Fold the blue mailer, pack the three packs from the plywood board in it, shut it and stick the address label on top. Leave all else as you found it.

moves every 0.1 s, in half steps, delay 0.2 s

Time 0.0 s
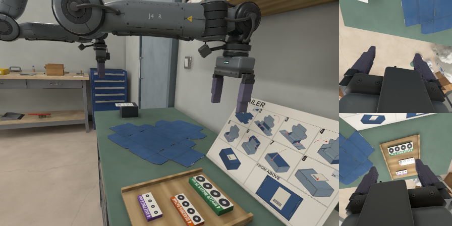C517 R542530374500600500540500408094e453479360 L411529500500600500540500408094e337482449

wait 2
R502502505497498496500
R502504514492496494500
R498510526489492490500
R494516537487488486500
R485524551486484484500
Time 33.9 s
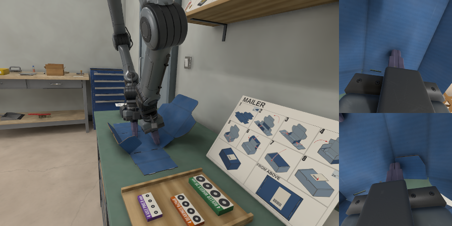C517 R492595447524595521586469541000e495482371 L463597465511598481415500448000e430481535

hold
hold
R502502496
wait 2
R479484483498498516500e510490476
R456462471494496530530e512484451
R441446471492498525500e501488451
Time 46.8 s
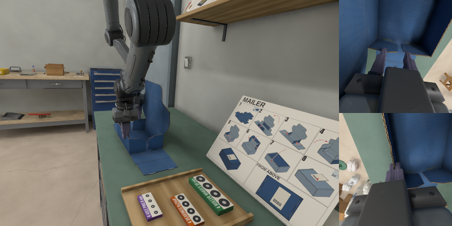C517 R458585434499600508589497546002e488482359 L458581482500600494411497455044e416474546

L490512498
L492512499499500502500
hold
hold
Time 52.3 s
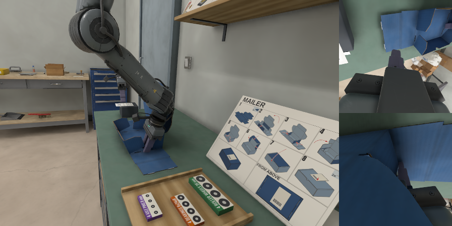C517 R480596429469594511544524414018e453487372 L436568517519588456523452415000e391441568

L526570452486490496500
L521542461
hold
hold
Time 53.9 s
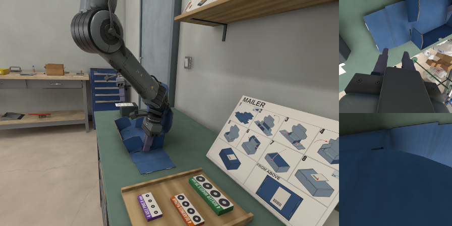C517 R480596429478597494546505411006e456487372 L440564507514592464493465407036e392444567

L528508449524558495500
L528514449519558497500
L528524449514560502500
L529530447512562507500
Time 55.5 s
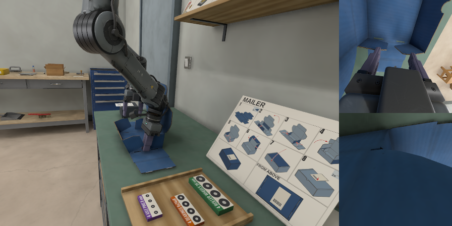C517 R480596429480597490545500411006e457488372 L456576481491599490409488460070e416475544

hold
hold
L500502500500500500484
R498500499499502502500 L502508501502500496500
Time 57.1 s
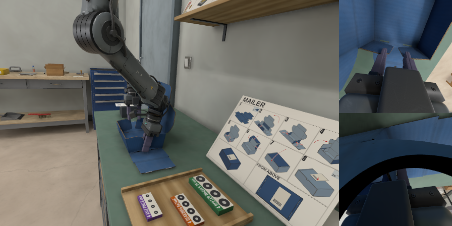C517 R479596429477597490541500409014e456488374 L459580482503600495409501460042e417474546

hold
hold
hold
hold
R498500499500500500512
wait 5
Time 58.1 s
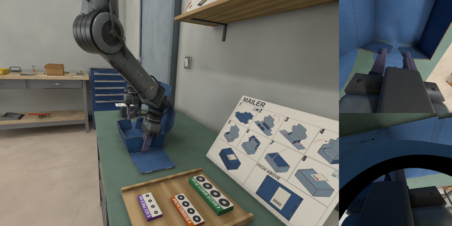C517 R479596429477597490541500409013e456488374 L459580482503600495409501460042e417474546

L497518501503500499493
L499518502504500495500
L501518503505500489486
L501518503506500485500
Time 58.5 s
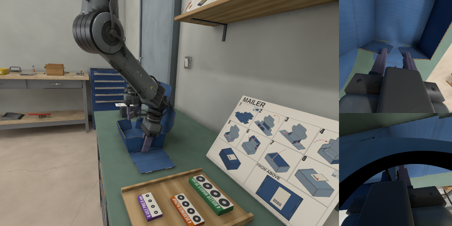C517 R478596429477597490541500409018e456488374 L459580482504600496409502460042e417474546

L503514503510498482493
L501516503511498479500
R501500498 L501514503508500482500
hold
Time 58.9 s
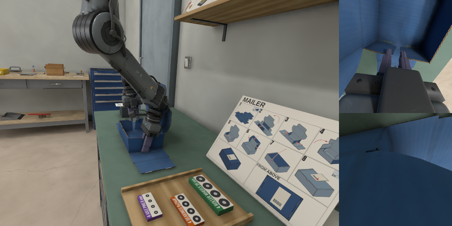C517 R478596429477597490541500409018e455488374 L459582483515599501410514459021e418474547

hold
hold
R500500500500500500482
hold
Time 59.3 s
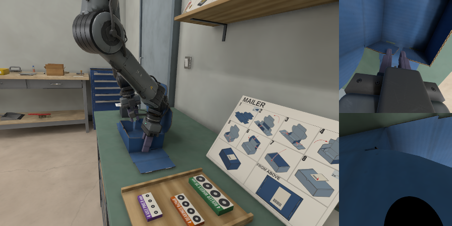C517 R479596429477597490541500409018e456488374 L460582483523597504411523460021e420474547

hold
hold
hold
hold
hold
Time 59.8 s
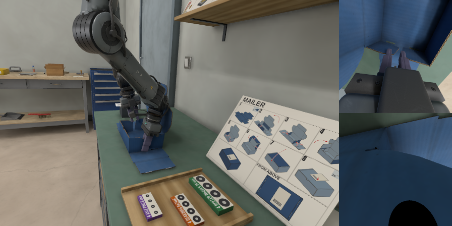C517 R479596429477597490541500409006e456488374 L460582483523597504411523460021e420474547

hold
L497506501
L497500501
L496484498497500507500
L493462495492500518500
L490452509487486521478
L483458530485462515500
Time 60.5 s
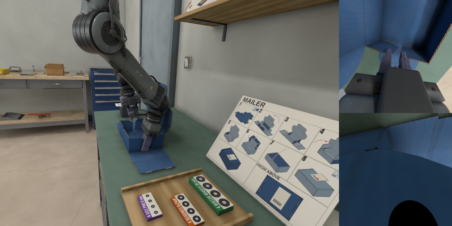C517 R478596429477597490541500409006e456488374 L459580482519598503410519460022e419473548

L475466544484444513500e444468526
L477468545483440510500e450464527
L482470544484438508500e454462527
L478472543484438508500
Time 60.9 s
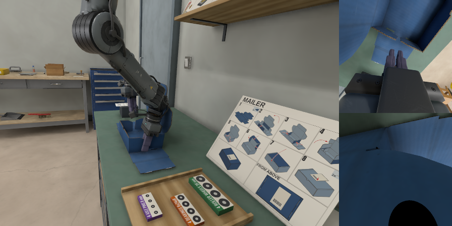C517 R478596429477597490541500409006e455488374 L455570489509599495426503433001e408468553

R501500498504500502500 L476474548481440509500
R501500498513500505500 L475478555477442508500
R500500500520500508500 L471486564473444508500
R498498499522502509500 L463496573466446508500
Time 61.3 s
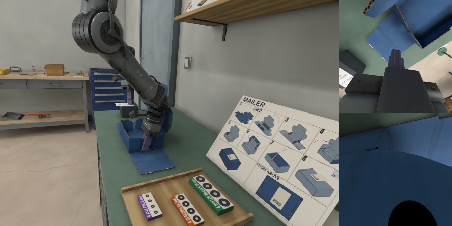C517 R479596429476597492541503409006e455488374 L450564499507599484464488407000e399458559

R500498500520500508500 L465508574461450505500
R500498500520500508500 L472522567459450505500
R501500498517500507500 L483546547459450505500
R501500498509500504500 L489574526459450505500
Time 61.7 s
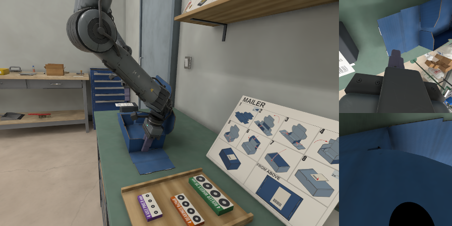C517 R479596429470595505540517410006e451487373 L444564513511593466499466406000e394444568

L502586494466462503500
L518580458480482500500
L523558451492496499500
L513526473
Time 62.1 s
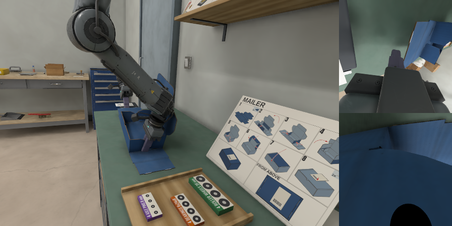C517 R479596429467594512540525412006e451487374 L442580518524580445532440427000e393453561

hold
hold
hold
hold
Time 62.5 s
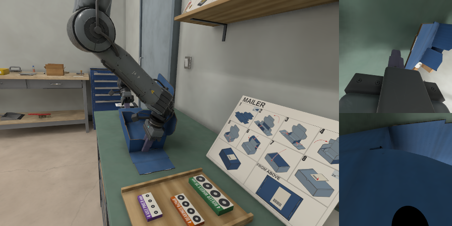C517 R479596429467594512539525412006e451487374 L445585513525579444532438428000e396461555

hold
R500502500
hold
hold
L500502500
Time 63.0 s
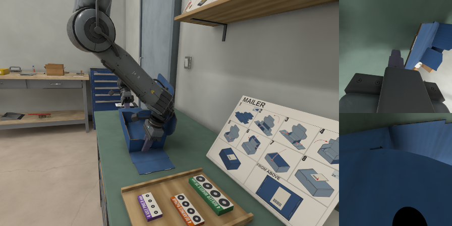C517 R479596429467594512540525412006e451487374 L444585513525579444532439428000e396461555

hold
L501498498
R500502500500500500500 L504492491498500499500
R500502500496500498500 L506490485496500498500
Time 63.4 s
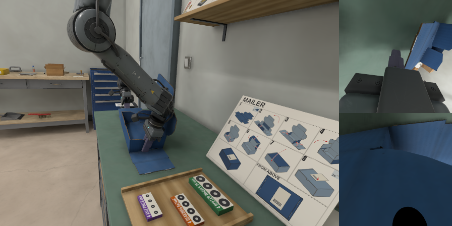C517 R479596429467594512540525412006e451487374 L444585513525579444532439428000e396461555

R500502500489500495500 L503496493498500499500
R499500502482502492500 L499504502504500502500
R499502502480502492500 L498506506509500504500
R499502502480500492500 L500496500515500506500
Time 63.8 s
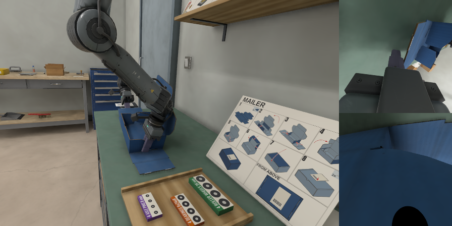C517 R479596428470595506540518410006e451487374 L445584511525578443532438428000e396461555

R499506502483500493500 L507474488522500509500e490476518
R499508502487500495500 L515452474528500511520
R500512500491500496500 L516446466531500513500
R501516498494500498500 L517448464531500513540
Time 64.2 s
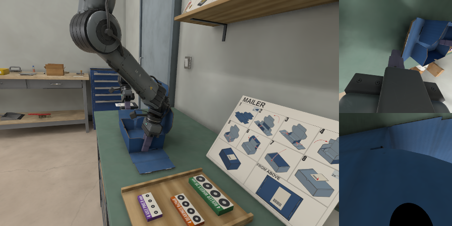C517 R479596429475597493540504409006e454487374 L446581510520587454535450421000e394458557

L519456458530500512500
R502516496498500499500 L523464451526500511540
L526476448520500508530
L523488455515500506500
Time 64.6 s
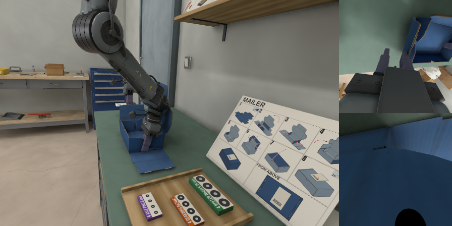C517 R478596430477597490540500409006e455487374 L449571502512596473538470412030e393456558

L513494473
L506498492
hold
hold
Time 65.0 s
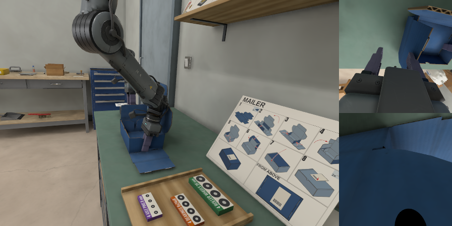C517 R479597429477597490541500409006e455488374 L453568493507598484539482410060e395463552

hold
hold
hold
L503502499
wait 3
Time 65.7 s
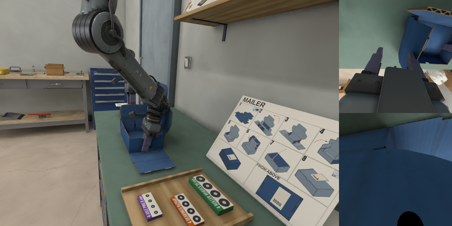C517 R479597430477597490541500409006e455488374 L453568493507598484539482410060e395463552

L512504481
L524508462500502500500
L525512461498504499500
L517516470494502498500
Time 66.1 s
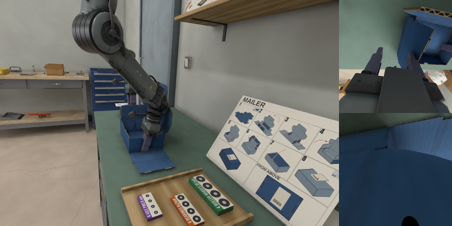C517 R478597430477597490541500409006e455488374 L454568492507598484539482410060e396465551

L513522475491500496500
L513528475491498496500
L512532477489498495500
L510536480487500495500
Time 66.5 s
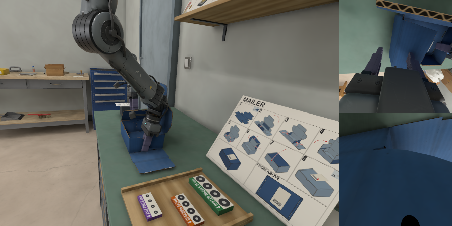C517 R479597430477597490540500409006e455488374 L458573483509597478537476410060e398469546

L508538486489500495500
L506536492e514514486
L506526490513500505500e520520478
L506518485526500511490e523528466
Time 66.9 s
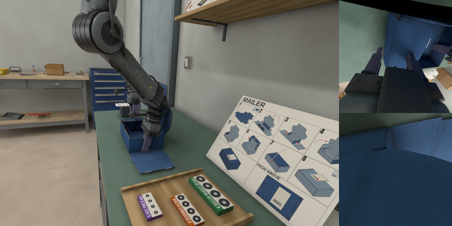C517 R479597430477597490541500409006e455488374 L460580479512595470537468413060e400472542

L500522485526500511500
L492530492522500509485
L492536499522500509500
L495540502522500509483
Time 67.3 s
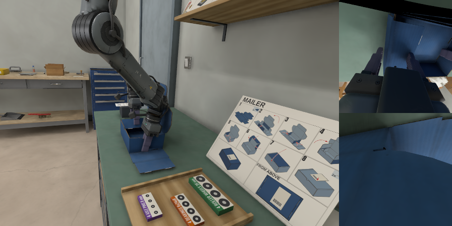C517 R479597429477597490540500409006e455488374 L461585477506599485538484409060e404477536

L498538506517500507500
L499538502510500502490
L502526505509500493465
L509514499507500483500
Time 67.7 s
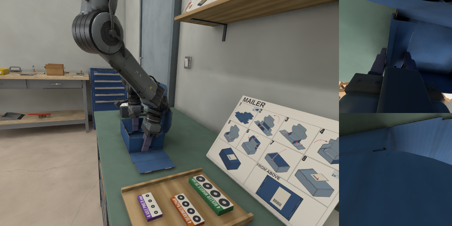C517 R479597429477597490540500409006e455488374 L460592477501600498539497408044e409482529

L513508495506500474500
L514502493510500470500
L513500499513500469500
L513498505514500467497
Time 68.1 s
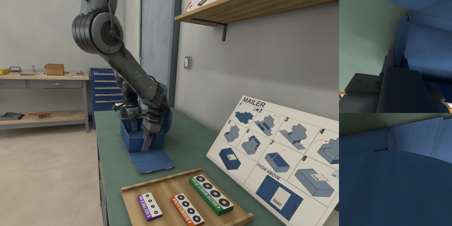C517 R479597430477597490540500408007e455488374 L460595482513599506539500408014e411481531

L513498505514500467496e518508484
L512498507513498469508
L508498506508498480500
R500512494
